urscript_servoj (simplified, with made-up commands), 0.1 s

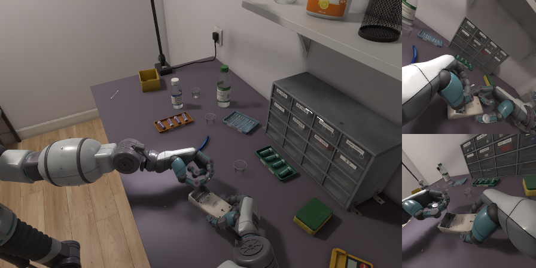R joints 27 30 -28 85 90 -58 -9, 586 -72 17, -39 68 -62, 87 50 0, 37, tips 22 19 153, 22 96 155, 9 56 78. L joints -3 5 -15 110 11 -23 66, 572 -2 69, 48 -80 -37, -86 -51 1, 0, tips 25 -49 133, 29 -65 135, 9 -55 79. Torso joints 547. Camera 412 -498 703, 21 73 -65, 95 -31 -3
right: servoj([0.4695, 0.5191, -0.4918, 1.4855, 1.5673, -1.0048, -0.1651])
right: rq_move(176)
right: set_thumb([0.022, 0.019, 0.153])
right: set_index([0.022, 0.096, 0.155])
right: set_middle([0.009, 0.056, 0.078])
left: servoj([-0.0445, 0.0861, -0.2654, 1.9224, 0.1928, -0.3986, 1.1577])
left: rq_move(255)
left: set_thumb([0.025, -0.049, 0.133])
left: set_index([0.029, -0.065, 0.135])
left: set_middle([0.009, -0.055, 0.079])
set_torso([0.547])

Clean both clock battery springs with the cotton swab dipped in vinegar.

right: servoj([0.4705, 0.5190, -0.4925, 1.4848, 1.5670, -1.0059, -0.1643])
right: rq_move(208)
right: set_thumb([0.025, 0.053, 0.146])
right: set_index([0.027, 0.062, 0.146])
left: servoj([-0.0443, 0.0888, -0.2662, 1.9137, 0.1964, -0.3887, 1.1568])
left: set_thumb([0.025, -0.053, 0.132])
left: set_index([0.029, -0.059, 0.132])
left: set_middle([0.009, -0.056, 0.079])
